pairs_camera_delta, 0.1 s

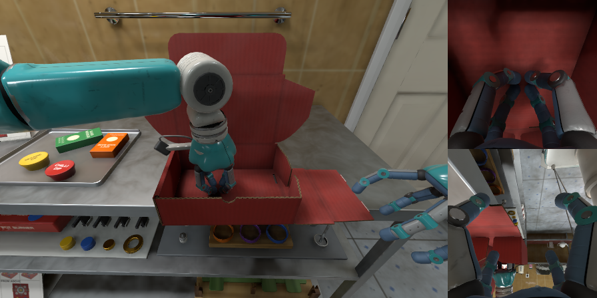R 260 112 295, -59 63 51, -64 3 -77, 100, tips 0 -57 123, 57 0 123, 0 57 123, -57 0 123. L -13 75 389, 8 79 61, -72 -38 58, 12, tips 0 13 123, 11 0 122, 0 -13 123, -13 0 123. Base. Head 0 34. Camera 1057, 0 -83 -56

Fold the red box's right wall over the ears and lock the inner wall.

R: position x=+48 y=+21 z=+7 rotation rx=+1.0 ry=-3.6 rz=+9.7 grip=-1 thumb thumb_x=+0 thumb_y=+0 thumb_z=+0 index index_x=+0 index_y=+0 index_z=+0 middle middle_x=+0 middle_y=+0 middle_z=+0 ring ring_x=+0 ring_y=+0 ring_z=+0 | L: position x=-3 y=+16 z=+7 rotation rx=-0.7 ry=-0.3 rz=+0.1 grip=+24 thumb thumb_x=+0 thumb_y=+13 thumb_z=+5 index index_x=+23 index_y=+0 index_z=+7 middle middle_x=+0 middle_y=-11 middle_z=+5 ring ring_x=+0 ring_y=+0 ring_z=+0 | base forward=+0 left=+0 turn_left=+0.0
